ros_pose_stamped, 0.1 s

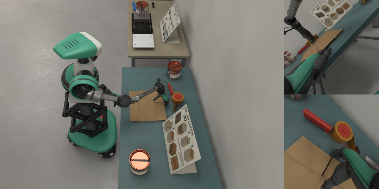R 644 -110 797, -37 1 -93, 93 -5 -37, 96, tips 15 -12 123, 21 106 124, 4 110 125, -12 107 122, -28 103 103. L 268 -71 732, 16 -8 -98, -91 38 -18, 30, tips 55 -104 74, 27 -144 97, 4 -153 102, -18 -145 97, -40 -122 87. Base. Camera 280 -1173 2209, 12 63 -77, 99 -14 4
right_pose: {position: {x: 0.6437, y: -0.1101, z: 0.7967}, orientation: {x: -0.713, y: -0.676, z: 0.131, w: 0.134}}
right_gripper: {position: 0.0960}
right_thumb: {thumb_x: 0.0148, thumb_y: -0.0118, thumb_z: 0.1231}
right_index: {index_x: 0.0215, index_y: 0.1060, index_z: 0.1238}
right_middle: {middle_x: 0.0042, middle_y: 0.1098, middle_z: 0.1248}
right_ring: {ring_x: -0.0123, ring_y: 0.1072, ring_z: 0.1218}
right_little: {little_x: -0.0276, little_y: 0.1033, little_z: 0.1028}
left_pose: {position: {x: 0.2676, y: -0.0705, z: 0.7320}, orientation: {x: -0.549, y: 0.831, z: -0.080, w: 0.045}}
left_gripper: {position: 0.0295}
left_thumb: {thumb_x: 0.0552, thumb_y: -0.1039, thumb_z: 0.0743}
left_index: {index_x: 0.0266, index_y: -0.1436, index_z: 0.0965}
left_middle: {middle_x: 0.0040, middle_y: -0.1532, middle_z: 0.1021}
left_ring: {ring_x: -0.0176, ring_y: -0.1449, ring_z: 0.0974}
left_little: {little_x: -0.0395, little_y: -0.1216, little_z: 0.0870}
base: {forward: 0.0000, left: 0.0000, turn_left: 0.000}

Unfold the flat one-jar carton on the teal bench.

right_pose: {position: {x: 0.6412, y: -0.1102, z: 0.7930}, orientation: {x: -0.711, y: -0.675, z: 0.137, w: 0.142}}
right_thumb: {thumb_x: 0.0148, thumb_y: -0.0119, thumb_z: 0.1226}
right_middle: {middle_x: 0.0047, middle_y: 0.1079, middle_z: 0.1257}
right_little: {little_x: -0.0279, little_y: 0.1049, little_z: 0.1018}
left_pose: {position: {x: 0.2833, y: -0.0709, z: 0.7327}, orientation: {x: -0.549, y: 0.831, z: -0.080, w: 0.045}}
left_gripper: {position: 0.0301}
left_thumb: {thumb_x: 0.0553, thumb_y: -0.1039, thumb_z: 0.0742}
left_index: {index_x: 0.0266, index_y: -0.1436, index_z: 0.0966}
left_middle: {middle_x: 0.0040, middle_y: -0.1534, middle_z: 0.1020}
left_ring: {ring_x: -0.0179, ring_y: -0.1453, ring_z: 0.0974}
left_little: {little_x: -0.0400, little_y: -0.1240, little_z: 0.0846}
base: {forward: 0.0000, left: 0.0002, turn_left: 0.000}
